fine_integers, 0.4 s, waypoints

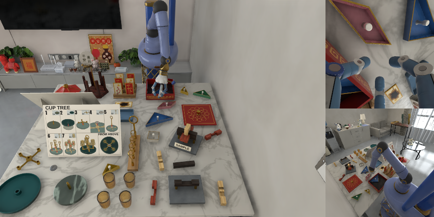R 514 42 87, 37 -20 -91, 50 -79 37, 38, tips 0 -27 147, 23 13 147, -23 13 146. Base. Camera 1782 50 1027, -77 1 -64, 1 100 0
51390,4215,8677,26774,8314,4291,3783,0,-2716,14679,2333,1331,14675,-2318,1330,14631,0,0,0

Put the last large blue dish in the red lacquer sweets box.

58883,3769,8803,24952,15034,2072,3871,0,-2688,14704,2293,1331,14598,-2354,1328,14603,-16,-3,0
